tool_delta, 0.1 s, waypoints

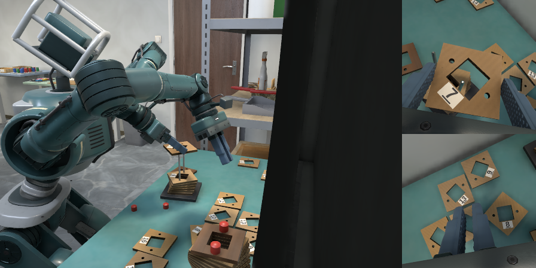R 71 297 699, 42 86 -28, -54 0 -84, 10. L -71 311 838, 67 67 32, 43 0 -90, 83. Base. Camera 1281, 0 31 95, 100 -1 0

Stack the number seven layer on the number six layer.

R499500500 L502493504500500500494 B500500500
